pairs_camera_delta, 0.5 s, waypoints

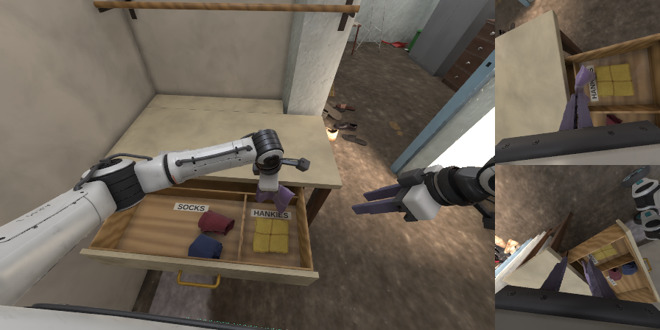R 314 101 499, -27 34 90, -77 49 -41, 50. L 85 66 635, 17 41 90, -9 91 -40, 4. Base. Head 6 49. Camera 1354, 0 -66 -75

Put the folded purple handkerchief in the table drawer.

R: position x=+0 y=+0 z=+0 | L: position x=+1 y=+5 z=+5 rotation rx=+0.1 ry=+0.1 rz=+0.0 grip=+2 | base forward=+1 left=+0 turn_left=+0.0
